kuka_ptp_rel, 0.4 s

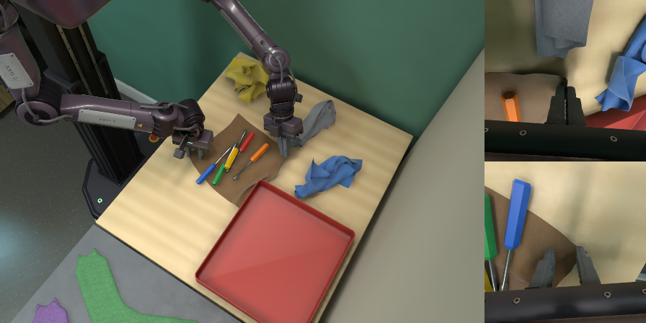R joints 2 6 -40 75 -20 -72 -50, 349 -19 813, 0 0 -100, -95 -31 0, 28. L joints 24 11 -25 47 -33 -31 -49, 581 126 832, 36 -31 -88, 91 -8 40, 2. Torso joints 947. Base. Camera 799 -510 1957, -24 42 -88, 85 53 2

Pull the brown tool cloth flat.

R: PTP_REL {A1 -0.07, A2 0.02, A3 0.06, A4 0.07, A5 -0.06, A6 -0.05, A7 -0.01}
R: GRIP(22.6)
L: GRIP(0.0)
